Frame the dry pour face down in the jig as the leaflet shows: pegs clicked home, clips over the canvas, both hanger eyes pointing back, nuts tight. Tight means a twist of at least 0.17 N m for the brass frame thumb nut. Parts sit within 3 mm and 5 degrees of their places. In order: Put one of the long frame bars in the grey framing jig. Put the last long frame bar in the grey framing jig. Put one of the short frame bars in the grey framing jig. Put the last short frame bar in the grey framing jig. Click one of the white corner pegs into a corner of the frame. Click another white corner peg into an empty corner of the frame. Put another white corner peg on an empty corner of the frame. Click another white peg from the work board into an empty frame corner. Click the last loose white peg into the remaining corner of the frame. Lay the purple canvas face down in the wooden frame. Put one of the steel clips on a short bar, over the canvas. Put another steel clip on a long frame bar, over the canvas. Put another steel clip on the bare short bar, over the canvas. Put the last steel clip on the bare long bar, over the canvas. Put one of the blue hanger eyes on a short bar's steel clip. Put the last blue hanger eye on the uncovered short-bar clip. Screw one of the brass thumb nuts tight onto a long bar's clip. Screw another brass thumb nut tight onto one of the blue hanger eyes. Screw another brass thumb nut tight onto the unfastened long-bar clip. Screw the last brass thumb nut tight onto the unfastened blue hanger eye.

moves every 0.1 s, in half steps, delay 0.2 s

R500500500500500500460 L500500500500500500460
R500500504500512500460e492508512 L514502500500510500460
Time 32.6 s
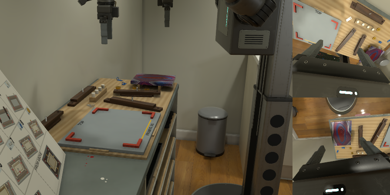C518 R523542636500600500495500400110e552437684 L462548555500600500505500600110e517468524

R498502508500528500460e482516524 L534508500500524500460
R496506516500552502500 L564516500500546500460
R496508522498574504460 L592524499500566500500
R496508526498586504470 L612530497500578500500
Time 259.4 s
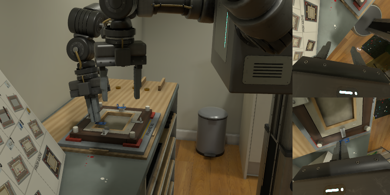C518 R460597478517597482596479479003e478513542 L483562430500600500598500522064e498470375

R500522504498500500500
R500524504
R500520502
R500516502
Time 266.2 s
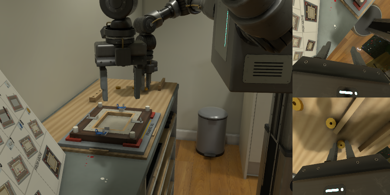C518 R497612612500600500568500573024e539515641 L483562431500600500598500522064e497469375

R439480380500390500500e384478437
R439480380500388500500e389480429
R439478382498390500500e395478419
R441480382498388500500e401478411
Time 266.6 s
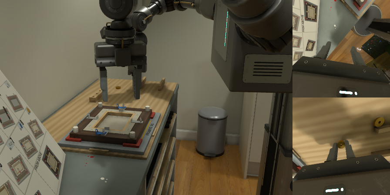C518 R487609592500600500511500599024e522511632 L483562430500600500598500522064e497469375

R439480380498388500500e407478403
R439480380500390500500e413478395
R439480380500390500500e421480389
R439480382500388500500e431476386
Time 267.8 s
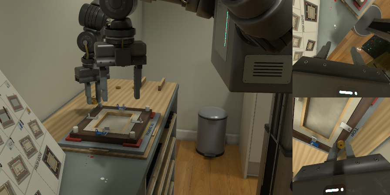C518 R451598520501600500419501441024e480498566 L483562430500600500598500522064e497469375

R498510496
R500504502500500500500
hold
hold
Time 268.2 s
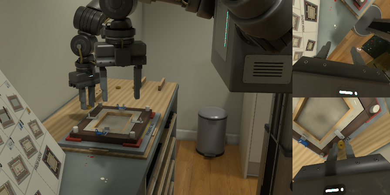C518 R448599514500600499433499426024e480499559 L483562430500600500598500522064e497469375

hold
R500498500
hold
hold
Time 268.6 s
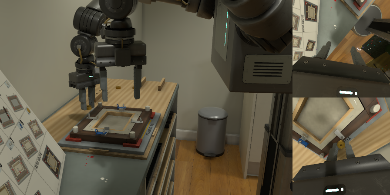C518 R448600514500600500433500426024e479499559 L483562430500600500598500522064e497469375

hold
R502504494
R504508490
R506514488
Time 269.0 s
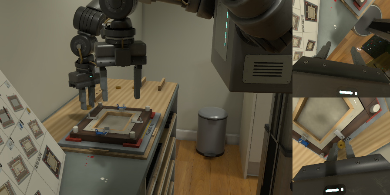C518 R448600514500600500433500426024e480499559 L483562430500600500598500522064e497469375

R504518488
R502520492
R500516498
hold
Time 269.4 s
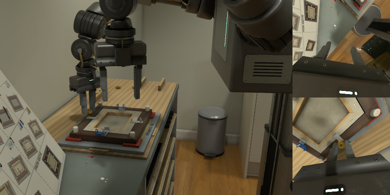C518 R449603512500600500433500426024e479502556 L483562430500600500598500522064e497469375

hold
hold
R500502500
R500506500
R500512500
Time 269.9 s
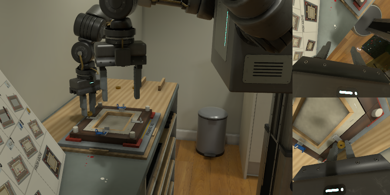C518 R449604512500600500433500426024e479503556 L483562430500600500598500522064e497469375

R500512500500506500500
R500508500500546500500
R500504500500588500500
R500504500500612500500
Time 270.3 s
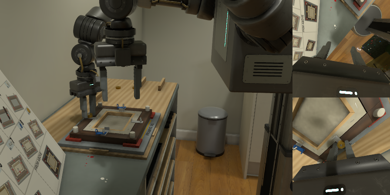C518 R449606512500600500432500427024e479504556 L483562430500600500598500522064e497469375

R498504500500616500500
R498504500500618500500
R498504500500620500500
R498504500500618500500e500514504
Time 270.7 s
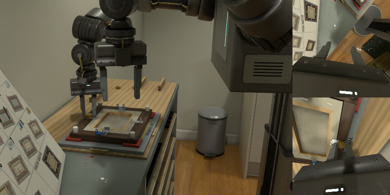C518 R449606512500600500400500498024e478511559 L483562430500600500598500522064e497469375

R498504500500618500500
R498504500500620500500e502506500
R496504500500620500500e500504500
R496504500500618500500e500494496
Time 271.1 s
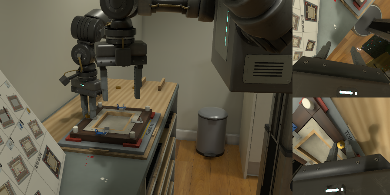C518 R450606512500600500424500565024e478513560 L483562430500600500598500522064e497469375

R496504500500618500500
R496504502500618500500e500500502
R496504502500618500500
R496504502500620500500e500498500
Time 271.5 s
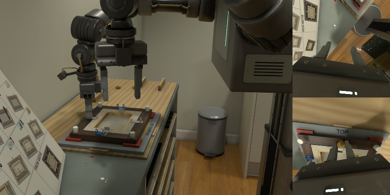C518 R450606512500600500507500600024e478514560 L483562430500600500598500522064e497469375

R496502502500620500500e500496498 Le500498500
R496502502502618500500e498498500
R496502502502620500500e500504498
R498502504502620500500e500504500
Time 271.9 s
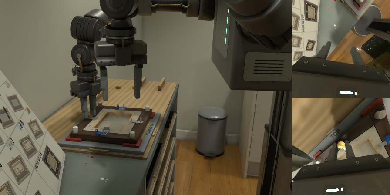C518 R449606512501600499572500570024e478513560 L483562430500600500598500522064e497469375

R498502504500618500500e502496500
R498502504500618500500 Le500500500
R498502504500618500500e500498500
R498502502500618500500e500502498 Le494494502
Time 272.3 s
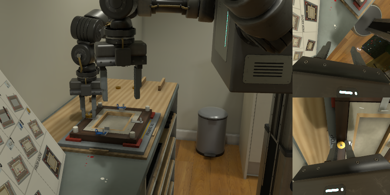C518 R449606511500600499599500483024e478514560 L483563430500600500598500522064e498470375

R498502502500618500500e500500500
R498502502500618498500
R500502500500610498500
R500502500500572500500
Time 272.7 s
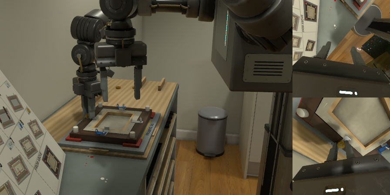C518 R449606512500600500554500416024e478514560 L483562430500600500598500522064e497469375

hold
R500502500500506500500
hold
hold
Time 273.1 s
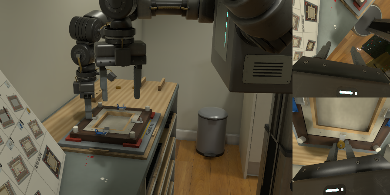C518 R449606512500600500514500401024e478517561 L483562430500600500598500522064e497469375

R500502500500500500510
R500502500500492500506e498490498
R500502500500456500500
R500500500500416500500
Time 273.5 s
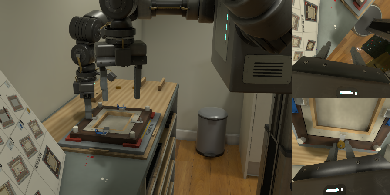C518 R449606512500600500514500401025e478517561 L483562430500600500598500522064e497469375

R502500500500394500500
R502498500500390500500
R500498500500392500500e500472492
R500498500500392500500
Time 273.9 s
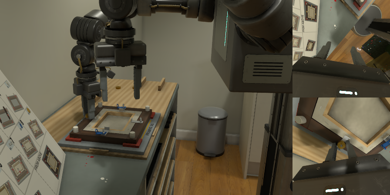C518 R449607512500600500566500425030e478513560 L483562430500600500598500522064e497469375

R500500500500390500500e502468488
R500502500500390500500
R500498500500392500500
R500498500500390500500e504468486
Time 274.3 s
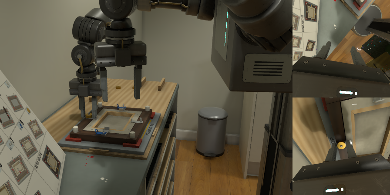C518 R449607512500600500600500493030e478508557 L483562430500600500598500522064e497469375

R500500500500390500500e502480490
R500500500500390500500
R500500500500390500500e500500502
R500500500500392500500
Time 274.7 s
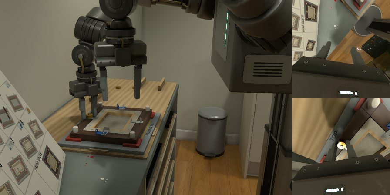C518 R449607512500600500569500572030e479502554 L483562430500600500598500522064e497469375

R500500502500390500500e500502504
R500498500500390500500e500502504
R502500500500390500500
R500500500500392500500e500500502
